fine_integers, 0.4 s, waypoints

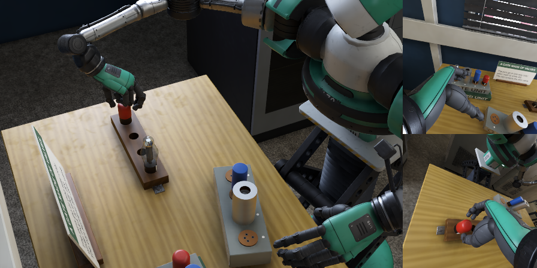R 453 -404 90, -1 -1 -100, -77 64 0, 45, tips 15 17 124, 24 77 126, 6 77 125, -10 40 66, -21 40 60. L 466 255 259, 20 -71 -68, -98 -18 -10, 96, tips 15 12 123, 21 -106 124, 4 -106 125, -13 -107 122, -28 -104 102. Base. Camera 974 650 1080, -43 -58 -69, -81 59 0
45305,-40430,8964,13298,-28382,50,4512,1499,1671,12423,2362,7661,12570,639,7703,12487,-967,3994,6645,-2114,3954,5960,46636,25488,25938,19134,-16603,9245,9600,1504,1199,12309,2111,-10565,12424,397,-10619,12530,-1256,-10690,12154,-2814,-10437,10222,0,0,0

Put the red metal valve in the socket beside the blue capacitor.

45328,-40449,7581,13303,-28391,64,3403,1506,2227,12424,2362,6920,12495,637,7119,12486,-968,3997,6659,-2094,3956,5963,46625,25489,25943,19133,-16605,9249,9600,1502,1195,12310,2112,-10563,12425,397,-10616,12531,-1257,-10692,12153,-2814,-10436,10223,0,-7,-1
